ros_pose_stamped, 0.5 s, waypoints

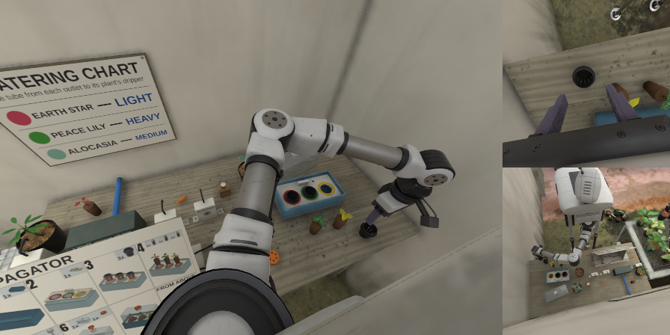R 366 -499 924, 0 1 -100, -1 100 1, 63. Base. Camera 244 -29 1465, 62 -24 -74, -36 -93 0
pose: {position: {x: 0.3662, y: -0.4994, z: 0.9241}, orientation: {x: -0.003, y: 1.000, z: 0.003, w: 0.002}}
gripper: {position: 0.0626}
base: {forward: 0.0000, left: 0.0000, turn_left: 0.000}

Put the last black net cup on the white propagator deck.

pose: {position: {x: 0.3621, y: -0.5032, z: 0.8534}, orientation: {x: -0.003, y: 1.000, z: 0.001, w: 0.001}}
